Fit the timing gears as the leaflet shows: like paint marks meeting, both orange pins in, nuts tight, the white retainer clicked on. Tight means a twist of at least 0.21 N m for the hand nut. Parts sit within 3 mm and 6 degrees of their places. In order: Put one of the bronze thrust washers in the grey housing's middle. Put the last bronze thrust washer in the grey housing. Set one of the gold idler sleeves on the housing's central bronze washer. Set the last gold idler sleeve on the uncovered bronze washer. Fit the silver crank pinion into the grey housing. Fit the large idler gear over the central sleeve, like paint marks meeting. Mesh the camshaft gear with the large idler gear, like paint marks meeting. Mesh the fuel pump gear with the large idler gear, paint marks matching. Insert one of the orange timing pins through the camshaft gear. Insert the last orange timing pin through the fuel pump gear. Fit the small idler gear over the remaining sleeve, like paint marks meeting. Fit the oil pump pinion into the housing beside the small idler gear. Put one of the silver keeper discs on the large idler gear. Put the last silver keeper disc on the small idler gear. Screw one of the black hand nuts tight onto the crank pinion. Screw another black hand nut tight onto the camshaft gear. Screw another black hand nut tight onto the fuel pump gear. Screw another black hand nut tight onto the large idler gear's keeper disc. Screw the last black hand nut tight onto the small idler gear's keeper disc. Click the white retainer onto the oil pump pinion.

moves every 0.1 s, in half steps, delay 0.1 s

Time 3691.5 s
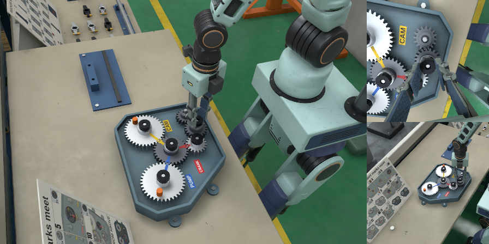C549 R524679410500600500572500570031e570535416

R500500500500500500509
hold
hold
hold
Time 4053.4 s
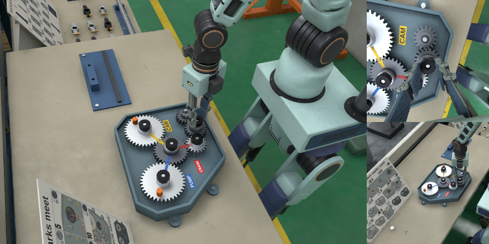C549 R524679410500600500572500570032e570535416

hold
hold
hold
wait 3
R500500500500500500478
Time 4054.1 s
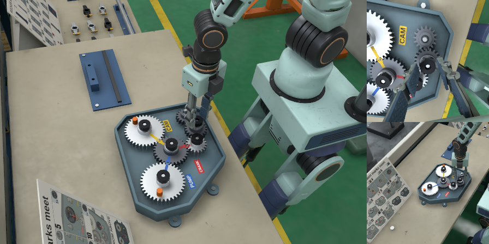C549 R524679410500600500572500570040e570535416

hold
hold
hold
hold
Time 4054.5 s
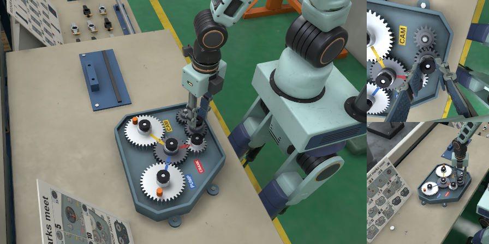C549 R524679410500600500572500570032e570535416

hold
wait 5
R500500500500500500515
R500500500500500500509
hold
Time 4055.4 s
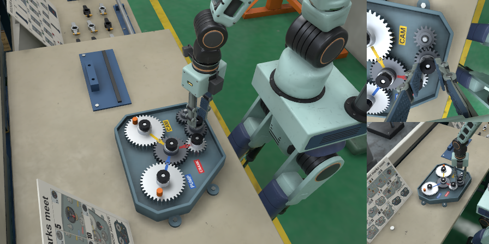C549 R524679410500600500572500570033e570535416

hold
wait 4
R500500500500500500478
hold
hold
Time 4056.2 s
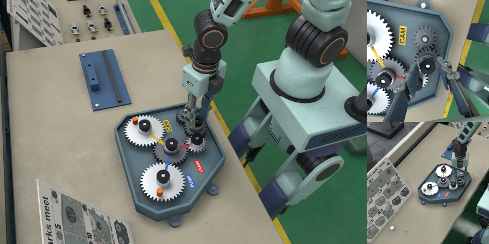C549 R524679410500600500572500570038e570535416

hold
hold
hold
hold
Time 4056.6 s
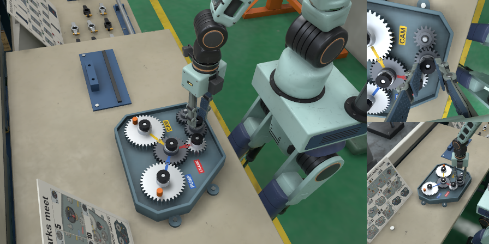C549 R524679410500600500572500570031e570535416

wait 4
R500500500500500500515
R500500500500500500509
hold
hold
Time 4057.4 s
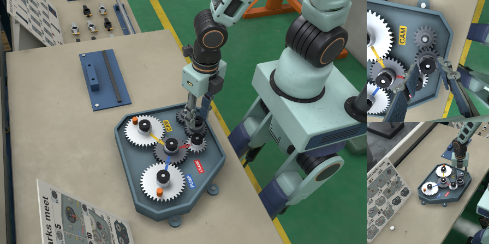C549 R524679410500600500572500570046e570535416

hold
hold
hold
hold
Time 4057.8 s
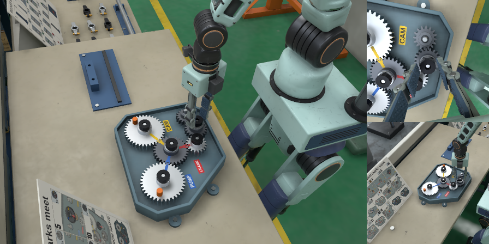C549 R524679410500600500572500570040e570535416

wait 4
R500500500500500500478
hold
hold
hold
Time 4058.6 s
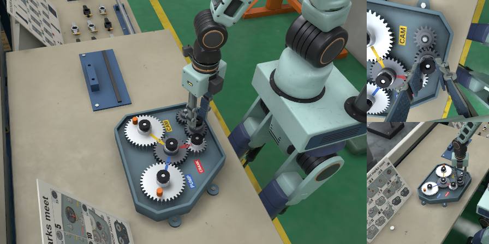C549 R524679410500600500572500570032e570535416

hold
hold
hold
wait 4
R500500500500500500514
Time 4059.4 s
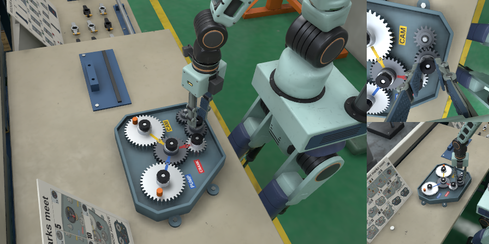C549 R524679410500600500572500570031e570535416

R500500500500500500509
hold
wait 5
R500500500500500500478
hold
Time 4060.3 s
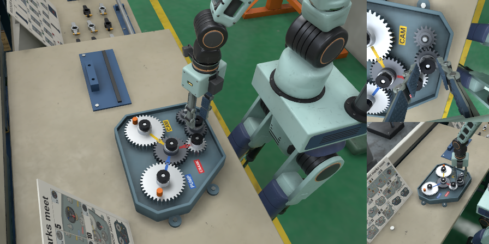C549 R524679410500600500572500570040e570535416

hold
hold
hold
hold
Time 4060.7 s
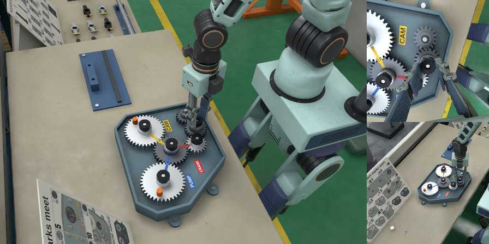C549 R524679410500600500572500570032e570535416

hold
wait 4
R500500500500500500515
R500500500500500500509
hold
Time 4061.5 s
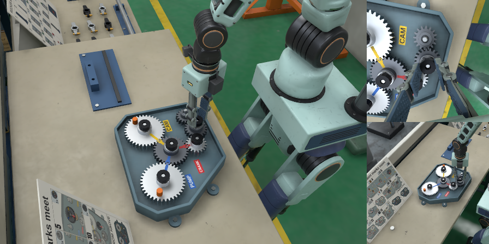C549 R524679410500600500572500570032e570535416

hold
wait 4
R500500500500500500478
hold
hold
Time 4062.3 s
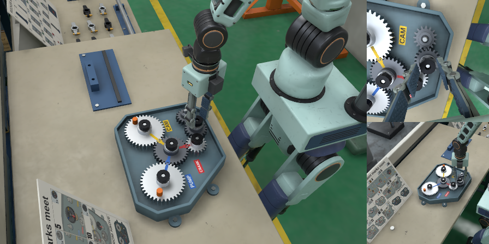C549 R524679410500600500572500570040e570535416

hold
hold
hold
hold
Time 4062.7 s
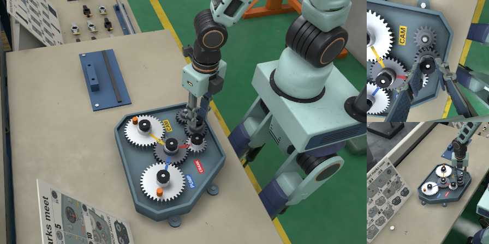C549 R524679410500600500572500570032e570535416

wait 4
R500500500500500500515
R500500500500500500509
hold
hold
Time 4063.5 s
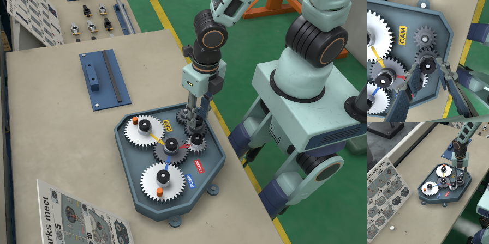C549 R524679410500600500572500570040e570535416

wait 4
R500500500500500500478
hold
hold
hold
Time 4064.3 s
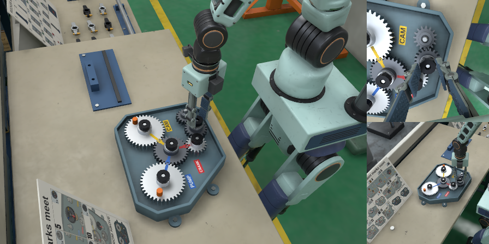C549 R524679410500600500572500570032e570535416

hold
hold
hold
hold
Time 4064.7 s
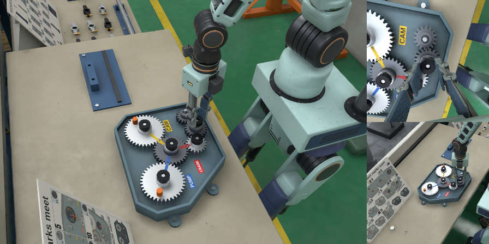C549 R524679410500600500572500570031e570535416

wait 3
R500500500500500500515
R500500500500500500509
hold
hold
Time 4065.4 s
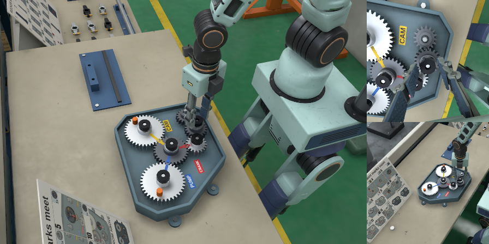C549 R524679410500600500572500570047e570535416

hold
hold
hold
hold
hold
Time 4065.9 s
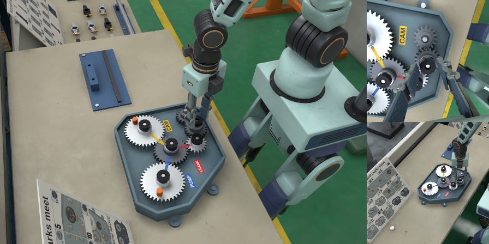C549 R524679410500600500572500570041e570535416

hold
hold
hold
R500500500500500500478
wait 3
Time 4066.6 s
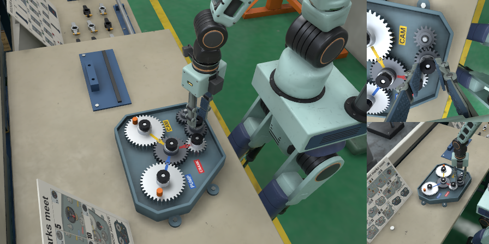C549 R524679410500600500572500570032e570535416

hold
hold
hold
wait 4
R500500500500500500515
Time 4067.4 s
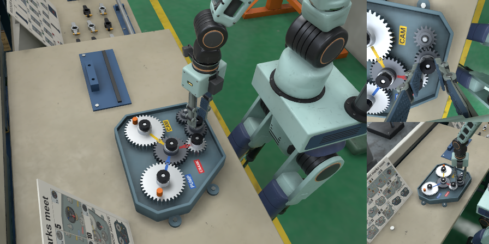C549 R524679410500600500572500570031e570535416

R500500500500500500509
hold
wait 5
R500500500500500500478
hold
